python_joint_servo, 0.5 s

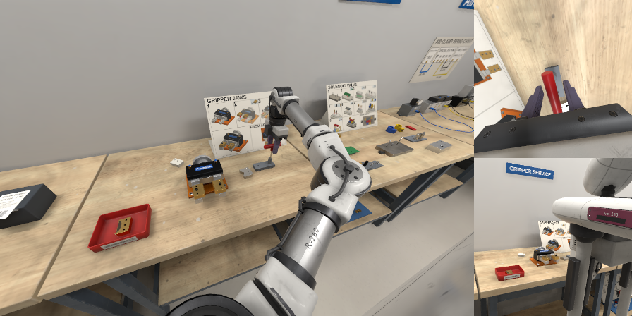R joints 72 101 -83 62 -83 101 -94, 729 -407 984, 1 0 -100, -100 8 -1, 40. Torso joints 579. Base. Camera 250 -34 1384, 73 -31 -61, -39 -92 0
arm.servo_j([1.254, 1.769, -1.454, 1.090, -1.442, 1.758, -1.635])
arm.gripper.move(0.040)
torso.move(0.579)
base.move(0.000, 0.000, 0.000)

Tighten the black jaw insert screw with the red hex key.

arm.servo_j([1.318, 1.869, -1.373, 1.179, -1.357, 1.854, -1.572])
arm.gripper.move(0.061)
